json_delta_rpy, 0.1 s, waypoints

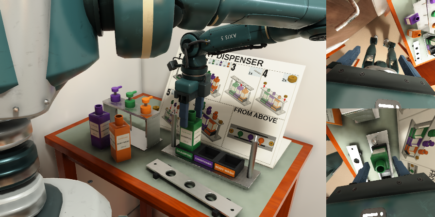R 328 -366 887, 0 0 -100, 71 -70 0, 65. L 279 73 1136, 0 0 -100, 0 -100 0, 110. Base. Camera -393 -184 1257, 90 -13 -42, -13 -99 1

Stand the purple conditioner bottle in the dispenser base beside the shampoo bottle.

{"right": {"position": {"x": 16.6, "y": 48.2, "z": 50.0}, "rotation": {"roll": 0.1, "pitch": -0.4, "yaw": 0.5}, "grip": 0.60}, "left": {"position": {"x": -0.3, "y": 0.3, "z": 0.0}}, "base": {"forward": 0.0, "left": -0.3, "turn_left": 0.0}}
